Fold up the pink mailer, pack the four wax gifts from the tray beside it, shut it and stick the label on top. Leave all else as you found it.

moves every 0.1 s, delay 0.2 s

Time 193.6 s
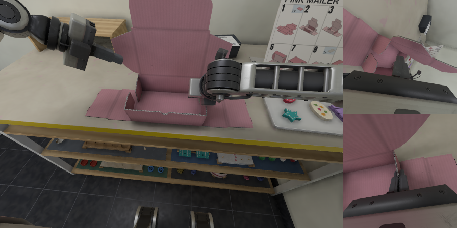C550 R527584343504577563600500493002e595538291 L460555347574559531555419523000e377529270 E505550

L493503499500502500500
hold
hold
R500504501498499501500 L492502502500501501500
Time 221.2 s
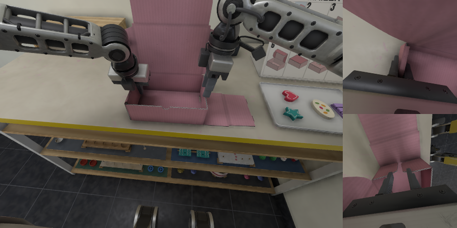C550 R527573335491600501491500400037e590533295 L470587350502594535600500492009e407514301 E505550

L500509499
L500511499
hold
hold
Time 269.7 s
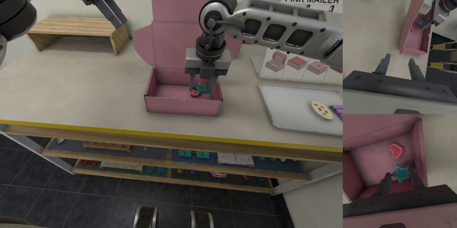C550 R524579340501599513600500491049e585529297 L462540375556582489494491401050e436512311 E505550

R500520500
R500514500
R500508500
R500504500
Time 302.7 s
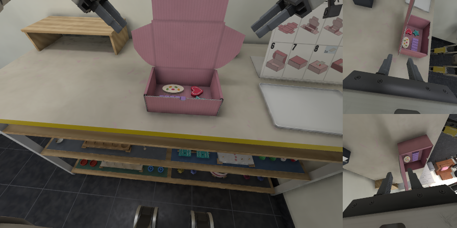C550 R562541363436577505488497401042e593522292 L462541372564577494494497400040e416517307 E505550

R477529502 L523530498
R481523501 L520523498
R486517500 L515516498
R491511501 L509510499
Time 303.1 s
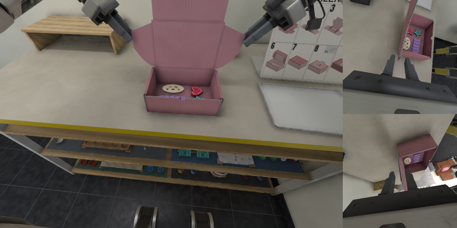C550 R554551363436577505488497401028e594530292 L470551371564577494494497400026e415523307 E505550

R495505501 L504505500
R498501500500500500503 L501501500500500500503
L500500500
R501500500500500500470 L500500500500500500471
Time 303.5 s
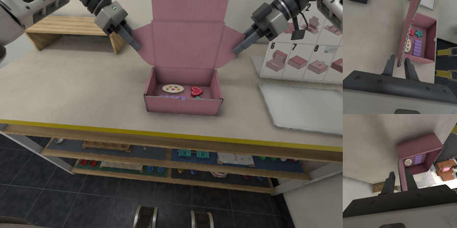C550 R550555364436577505488497401029e594531292 L474555371564577494494497400026e415525307 E505550

hold
hold
hold
hold
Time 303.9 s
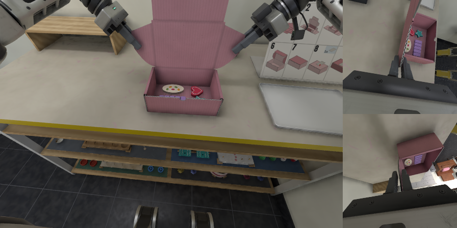C550 R551555364436577505488497401003e594531292 L474555371564577494494497400002e415525307 E505550

hold
R499500498499508500500 L500499499499492501500
R499499496498515500500 L500499496498485501500
R498499495497518499500 L500499493497483501500
R497499496496518499500 L501499494496482501500
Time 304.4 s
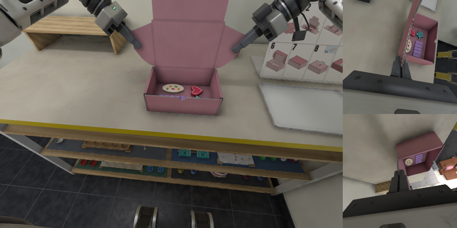C550 R550555363437577509481496402002e596532291 L474555370564577498502496400002e413525306 E505550

R497499496496518499500 L502499495496481502500e484492490
R497499495497518499500 L503498494497481502500
R496499494498518498500 L503499494498482502500
R496499493499518498500 L503500494499482502500
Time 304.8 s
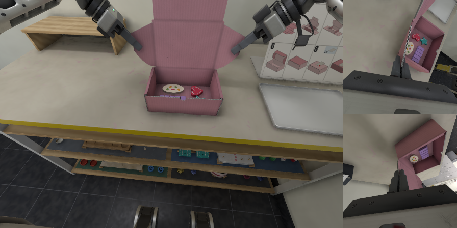C550 R549555361443579524452491413002e605534284 L475555367560579513532491406002e403524300 E505550

R496499493499518498500 L503499494499482502500
R495498494499517498500 L503499494499483502500
R497499497500511499500 L502500496500489501500
hold
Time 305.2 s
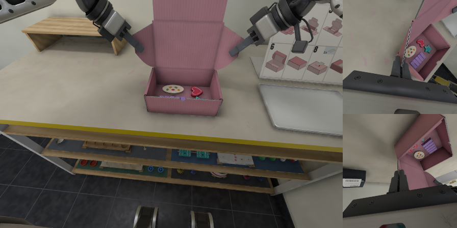C550 R547555358454581537430492429002e609532280 L476555365553580528556492418002e398521297 E505550

L500500500
hold
R499499500500502500500 L500500500500498501500
R497499498500508499500 L502500498500492501500
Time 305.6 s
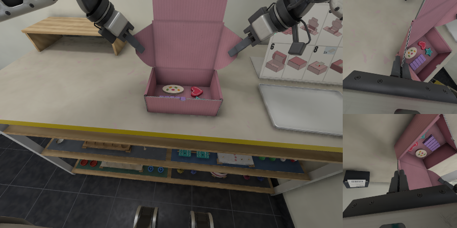C550 R547555358455581538428492431002e609532280 L476555364552580530559492419002e398521297 E505550

R495499496500515498500 L504500495500485502500e501488498
R494499495500518498500 L506499494500482502500
R494500496500518498500 L506499494499482502500
R493500497499518498500 L506499495499482502500
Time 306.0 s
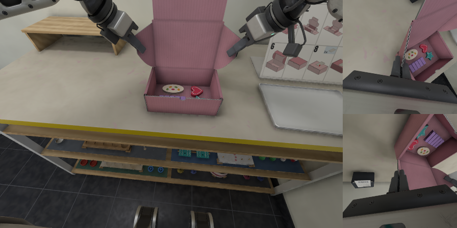C550 R545554357465581546416494446002e610530280 L478554363543581539573494432002e398516296 E505550

R493500497499518498500 L506500495499482502500
R493500497500518498500e492490508 L507499496500482502500
R493500498500518498500 L507499496500482502500
R492500499500518498500 L507499497500482502500
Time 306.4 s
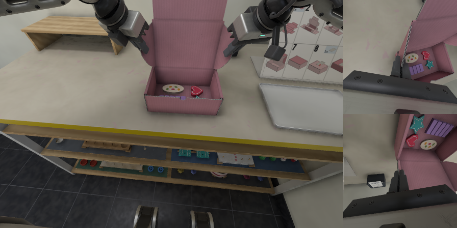C550 R542554355481582553404496471002e607528282 L480555361529582549589496455002e402512298 E505550

R492501499500518498500 L507501497500482502500
R493500498502517498500 L507500497502483501500
R494501497503515498500 L507501496503485501500
R496501498502509499500 L504500497502491500500
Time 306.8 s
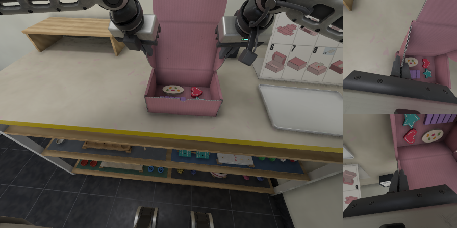C550 R539555355498582557400499498002e601526288 L483555360512582556598499480002e410508301 E505550

hold
L500499500500500500500
hold
R499500499501500500500 L501500499501500500500
R497502497505504499500 L502502497505496500500
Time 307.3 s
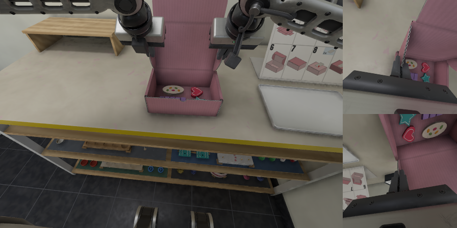C550 R538555354504581559400500506002e599526289 L484555359507581558599500488002e412508302 E505550

R496504494510507499500 L503504494509493499500
R497506492513506499500 L503505492513494499500
R498507492515503498500 L501506490514497499500
R499508492515501498500 L500507490515499499500
